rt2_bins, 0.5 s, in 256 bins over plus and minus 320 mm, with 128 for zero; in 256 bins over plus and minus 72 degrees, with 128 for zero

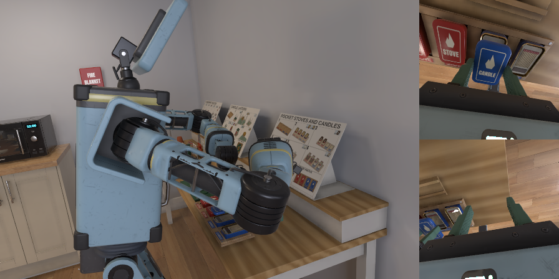R 394 -240 944, 0 0 -100, 0 -100 0, 68. L 315 -6 881, -15 0 -99, -1 -100 0, 59. Base. Camera -12 -936 1386, 30 93 -23, 94 -33 -10

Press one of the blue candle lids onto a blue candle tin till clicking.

0 128 128 128 128 128 128 98 130 128 120 128 128 129 142 128 128 128
